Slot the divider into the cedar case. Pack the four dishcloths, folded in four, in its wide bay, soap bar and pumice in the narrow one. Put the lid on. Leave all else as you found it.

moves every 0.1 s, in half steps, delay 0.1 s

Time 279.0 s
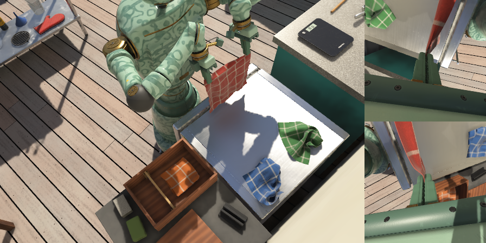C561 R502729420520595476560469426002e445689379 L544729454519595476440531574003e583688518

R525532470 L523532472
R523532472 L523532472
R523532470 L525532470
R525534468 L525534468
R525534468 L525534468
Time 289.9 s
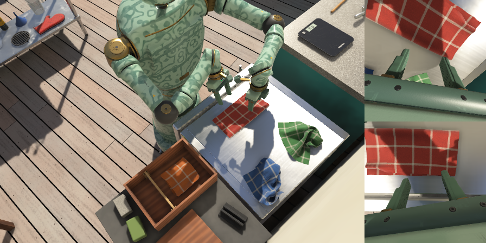C561 R521771426527591467437491423060e461728389 L552769416501600497562502579060e574724485

R520506514510530490500e516508516 L485506468504532500500
R512502508506518492500 L490502480502520500500
hold
L500498500500500500500
L500500502
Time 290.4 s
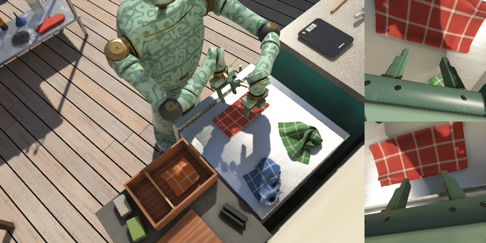C561 R525772429527591467422500438060e464729392 L548770409500600500578500563060e569725478

hold
R500504500 L498502502
R508518498 L494522504
R516536494 L488544504
R520544492500498502500 L484556504498498500500
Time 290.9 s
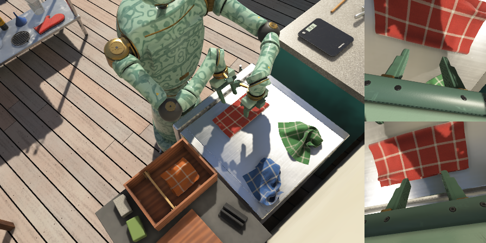C561 R526774428527591467422500437060e464730392 L548772410500600500577500563060e568726478

R518546494 L484558504
R514552496 L488560506e486548508
R510554494 L492558504
R506534496 L498538500
R502510498
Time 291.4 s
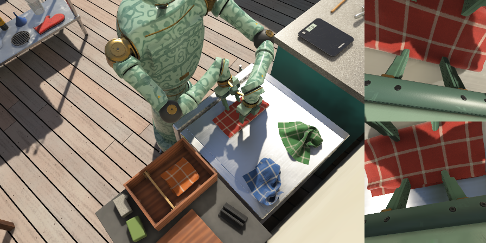C561 R530788426526591467423499437060e462740396 L545788411500600500577500564060e565738480

L500498500500500500500
L498498502
hold
hold
R500500500
R500502500 L500502500
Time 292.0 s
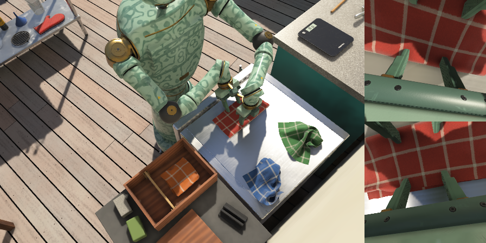C561 R530789426526591467423500437060e462741396 L545790411500600500577500564060e565739480

R500504500 L500504500
R500504500 L498504500
R500504498 L498504500
R500504498 L498504502
R500504498 L500504502
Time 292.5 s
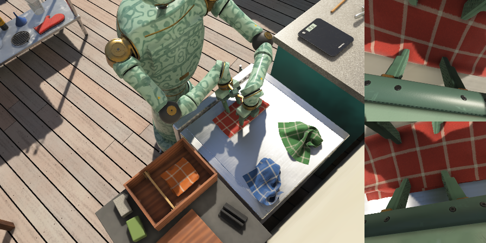C561 R531790426526591467423500437060e462742397 L545791411500600500577500564060e565739480

R502504500 L500504500
R502504500 L500504500
R500504500 L498504500
R500504500 L500506500
L500506500
